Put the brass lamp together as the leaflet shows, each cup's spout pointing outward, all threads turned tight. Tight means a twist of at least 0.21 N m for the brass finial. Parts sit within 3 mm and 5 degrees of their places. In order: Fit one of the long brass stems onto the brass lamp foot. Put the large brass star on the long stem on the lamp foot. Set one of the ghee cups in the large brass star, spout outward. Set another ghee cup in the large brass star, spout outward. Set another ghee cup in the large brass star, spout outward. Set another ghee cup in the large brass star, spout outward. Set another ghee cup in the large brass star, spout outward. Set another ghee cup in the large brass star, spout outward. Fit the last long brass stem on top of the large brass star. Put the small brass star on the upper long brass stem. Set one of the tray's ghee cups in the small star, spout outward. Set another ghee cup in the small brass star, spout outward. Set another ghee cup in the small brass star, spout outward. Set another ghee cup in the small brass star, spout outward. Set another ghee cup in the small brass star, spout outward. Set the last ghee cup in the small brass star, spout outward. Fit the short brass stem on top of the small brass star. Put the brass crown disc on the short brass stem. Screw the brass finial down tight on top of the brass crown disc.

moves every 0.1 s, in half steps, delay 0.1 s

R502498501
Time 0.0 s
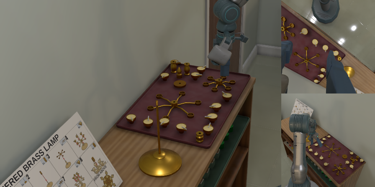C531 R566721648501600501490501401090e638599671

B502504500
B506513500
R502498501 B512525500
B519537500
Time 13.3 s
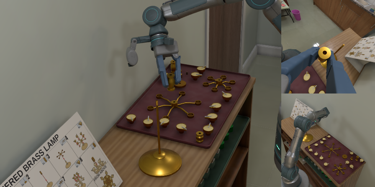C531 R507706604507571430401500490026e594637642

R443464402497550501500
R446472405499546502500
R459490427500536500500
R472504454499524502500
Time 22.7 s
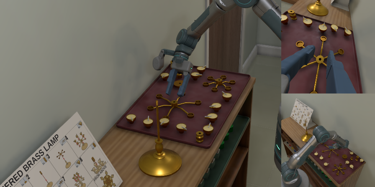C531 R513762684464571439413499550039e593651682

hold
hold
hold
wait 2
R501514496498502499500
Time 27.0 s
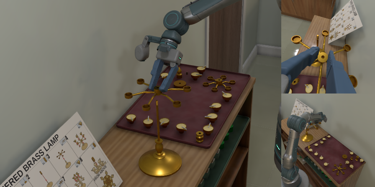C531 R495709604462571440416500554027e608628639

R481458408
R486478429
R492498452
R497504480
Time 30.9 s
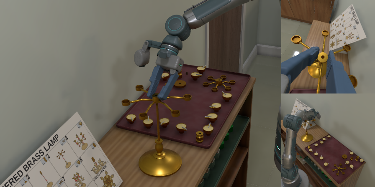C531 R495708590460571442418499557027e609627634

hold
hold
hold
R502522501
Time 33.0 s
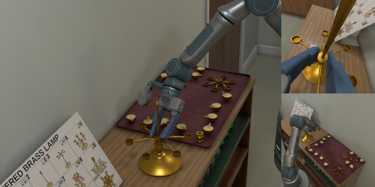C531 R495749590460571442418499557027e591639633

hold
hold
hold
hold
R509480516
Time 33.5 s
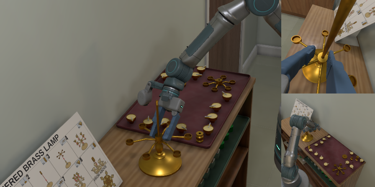C531 R495749590460571442418499557038e591639633

R519462535500500500514
R537452554505498498500
R555460563512496492500
R569482566522492487500
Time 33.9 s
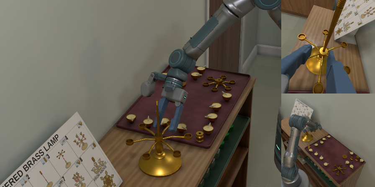C531 R502742600462574444417499556052e599633637

R576506565528490481500
R580522562534488478500
R577528558536488479500
R575532556536488479500
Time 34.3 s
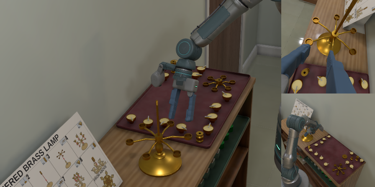C531 R517745612476588459413499549052e607628638

R573534555536490479500
R573536555537490482500
R574538553539488482500
R572544552536488483500
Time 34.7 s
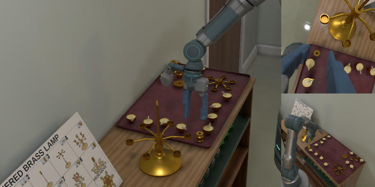C531 R532752623490598481409499542052e610627637

R567548550533490485500
R550548538526492488500
R532542523518494492500
R517526511510498495500
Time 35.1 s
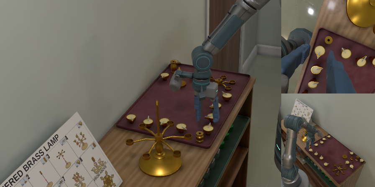C531 R542763631500600499407500536052e608628635

hold
hold
hold
hold
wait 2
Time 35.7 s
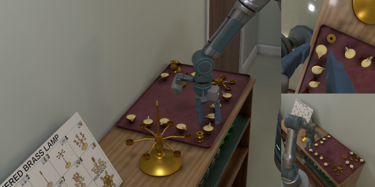C531 R543763632500600500407500536052e607628635

R500498500
hold
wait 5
R504518501
R505536504
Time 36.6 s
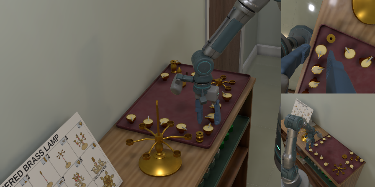C531 R543763632500600500407500536052e606629635

R505546504500502500500
R506542502
R509532499
R509520499
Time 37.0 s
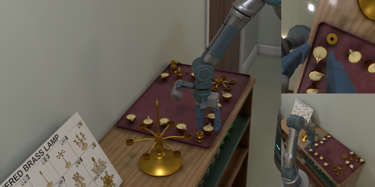C531 R543773632500600500407500537052e600632635

R505506498
R504500500
hold
R502498501500500500460
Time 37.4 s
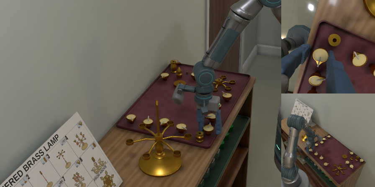C531 R544774632500600500407500537052e600633635

R502498501500500500460
R502498501500500500460
R502498501500500500460
R500498500500500500490
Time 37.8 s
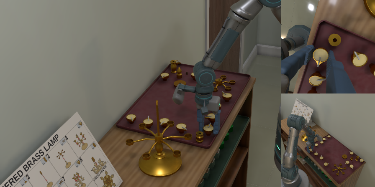C531 R544774632500600500407500537040e600633635

R502498501500500500490
R502498501500500500490
hold
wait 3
R496476499
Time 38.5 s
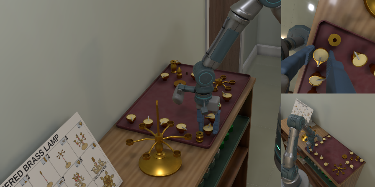C531 R544774632500600500407500537040e600633635

R489452496
R467434490
R447430482500502500500
R431432479500504500500
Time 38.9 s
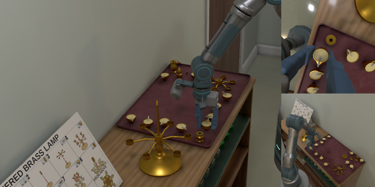C531 R538763630500600500407500538040e604630634

R427434477500506500500
R427438479499506502500
R425440477499504502500
R429446478499504502500
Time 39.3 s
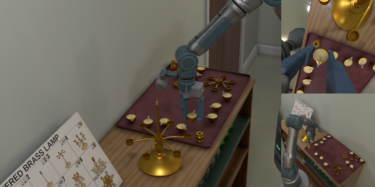C531 R524752626500600500409500541040e600632632

R433450479500504500500
R448460485500504500500
R463472491
R484486496
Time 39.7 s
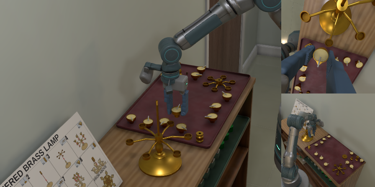C531 R511743622501600500410500543040e595636631

R496492499
hold
hold
hold
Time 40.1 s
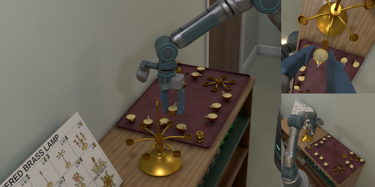C531 R510742622500600500410500543040e595636631

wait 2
R493508489502502501500
R487518478
R487522478502502501500
R492518486
R500516496
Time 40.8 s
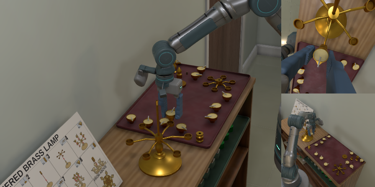C531 R507746618500600502411499545040e592639629

R502516501
R502516501
R501514503
hold
